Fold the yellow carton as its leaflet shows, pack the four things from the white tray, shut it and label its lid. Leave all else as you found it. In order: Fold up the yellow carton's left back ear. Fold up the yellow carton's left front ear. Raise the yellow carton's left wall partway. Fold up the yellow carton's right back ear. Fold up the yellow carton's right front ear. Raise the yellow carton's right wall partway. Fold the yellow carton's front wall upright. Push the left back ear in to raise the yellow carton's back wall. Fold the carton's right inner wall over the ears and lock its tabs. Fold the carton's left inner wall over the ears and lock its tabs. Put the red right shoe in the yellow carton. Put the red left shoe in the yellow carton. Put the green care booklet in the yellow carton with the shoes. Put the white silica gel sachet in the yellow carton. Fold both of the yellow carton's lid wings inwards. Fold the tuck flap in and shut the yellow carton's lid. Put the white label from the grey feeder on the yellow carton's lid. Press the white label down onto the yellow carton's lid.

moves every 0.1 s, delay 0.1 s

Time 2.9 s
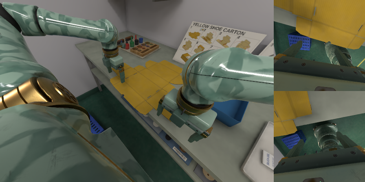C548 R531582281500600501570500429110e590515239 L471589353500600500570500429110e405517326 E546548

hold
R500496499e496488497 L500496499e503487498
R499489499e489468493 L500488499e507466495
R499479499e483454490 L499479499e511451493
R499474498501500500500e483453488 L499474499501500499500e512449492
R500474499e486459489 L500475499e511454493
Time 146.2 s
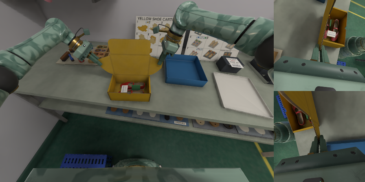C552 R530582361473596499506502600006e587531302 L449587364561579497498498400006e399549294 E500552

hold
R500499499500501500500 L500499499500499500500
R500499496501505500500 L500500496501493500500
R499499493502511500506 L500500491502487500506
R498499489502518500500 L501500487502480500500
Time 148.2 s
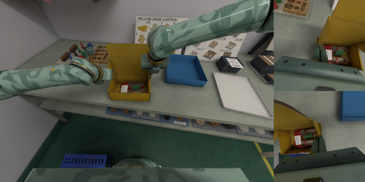C552 R517585345499590544600499502002e581508298 L463589346505567574600501492002e388553285 E500552

R492509491513514503500 L507513495512486496500e519520509
R495510491515508502500 L505515495514492498500e512523502
R498512490515502500500 L501515495515498499500e503522495
R500511491514498498500 L498515495514502501500e497517491
R501509493510495497500e496510506 L496512496510504503500e493507492
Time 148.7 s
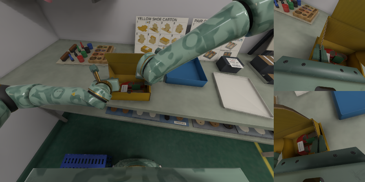C552 R514590340505575566599505486002e569504298 L465594342496545589600494508002e395563288 E500552

R502505496506494497500e505511505 L496508497505505504500
R502502498502496498500e506508503
L499503500500501501500
hold
L499502500499500501500
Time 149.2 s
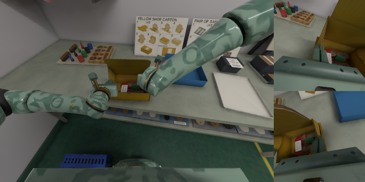C552 R515592339504569572600503492002e569508300 L464597341500537593600496502002e393565285 E500552

hold
hold
R499499500500500500518
hold
hold
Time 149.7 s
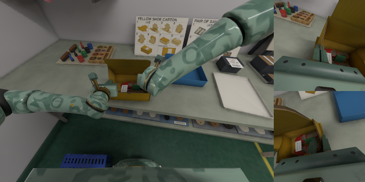C552 R515592339504569572600503492020e569508300 L464597341500537593600497502002e393565285 E500552

L499502500
R501498497
R500491489e508502500
R499482482e510496497
R499475480
R498472483500499500500
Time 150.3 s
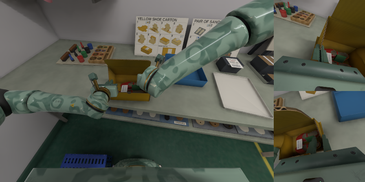C552 R515588335504569572600503492020e571507300 L464597341500537593600497501002e392565285 E500552

R497470487497493497500
R497470491494486494500
R498469495491479492500
R497469497489475490510
R497469497488473489500
